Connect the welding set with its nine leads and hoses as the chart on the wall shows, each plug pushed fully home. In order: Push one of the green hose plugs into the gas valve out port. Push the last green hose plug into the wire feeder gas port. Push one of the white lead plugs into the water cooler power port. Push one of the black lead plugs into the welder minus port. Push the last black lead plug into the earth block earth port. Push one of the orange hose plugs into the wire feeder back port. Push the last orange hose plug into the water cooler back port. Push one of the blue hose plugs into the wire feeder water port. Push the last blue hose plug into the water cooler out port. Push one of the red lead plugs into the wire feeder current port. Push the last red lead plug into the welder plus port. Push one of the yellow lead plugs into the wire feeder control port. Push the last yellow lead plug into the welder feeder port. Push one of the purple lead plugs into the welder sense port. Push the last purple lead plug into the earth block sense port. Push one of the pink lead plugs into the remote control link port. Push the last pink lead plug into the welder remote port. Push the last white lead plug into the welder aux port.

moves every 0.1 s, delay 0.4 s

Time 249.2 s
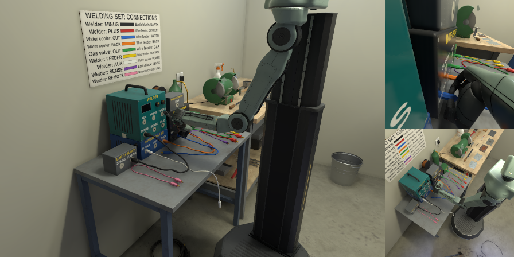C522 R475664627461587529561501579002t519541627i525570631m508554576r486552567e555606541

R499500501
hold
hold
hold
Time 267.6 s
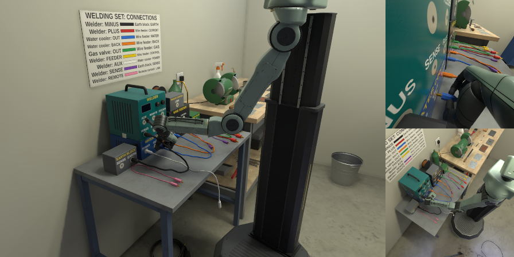C522 R455664585461589522564510576004t520539629i524569631m508555575r487552567e544604530

hold
R499500500
hold
hold
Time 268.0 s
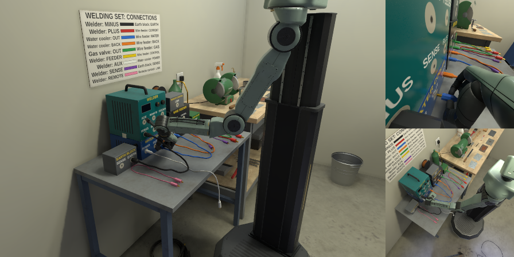C522 R455664585460589521561509579004t519539629i524569631m508555575r487552567e546605530

hold
hold
hold
hold
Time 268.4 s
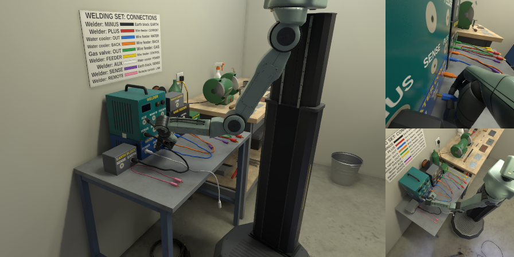C522 R455664585459589521561509579004t519539629i524569631m508555575r487552567e546605530

hold
R500499501499501500500
R499499501499502500500
R498499501
R497500502
R497500502
R497500502
hold
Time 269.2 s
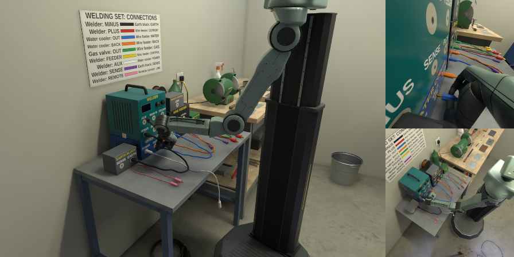C522 R454663585460589521562510577004t519539629i524569631m508555575r487552567e545604530

Rt505516493i503486493
Rt505518491i503484491
Rt506520490i504482489
Rt506522488i502479487
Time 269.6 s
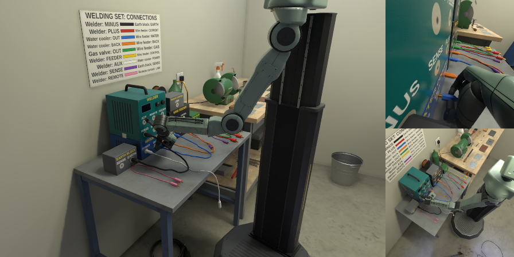C522 R453664586460589521563510577004t518539629i524569631m508555575r487552567e544603531

Rt507524487i502477485
Rt507525486
hold
hold
